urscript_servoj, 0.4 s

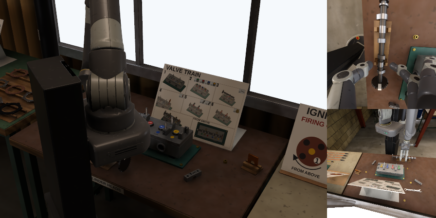R joints -66 36 15 141 -66 11 108, 115 318 126, 0 0 -100, 86 51 0, 46, tips 0 -36 176, 30 118 163, 0 33 178, -30 118 163. Torso joints 931. Base. Camera -316 -1042 1078, 41 76 -51, 88 -47 0
servoj([-1.1542, 0.6294, 0.2531, 2.4543, -1.1605, 0.1966, 1.8867])
rq_move(179)
set_thumb([0.000, -0.036, 0.176])
set_index([0.030, 0.118, 0.163])
set_middle([0.000, 0.033, 0.178])
set_ring([-0.030, 0.118, 0.163])
set_torso([0.931])
set_base([0.000, 0.000, 0.0000])

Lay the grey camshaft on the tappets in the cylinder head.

servoj([-1.4636, 0.7333, -0.0589, 2.4193, -1.1881, -0.0481, 2.1010])
rq_move(178)
set_thumb([0.000, -0.037, 0.176])
set_index([0.030, 0.121, 0.160])
set_ring([-0.030, 0.121, 0.160])
set_base([0.000, 0.000, -0.0002])
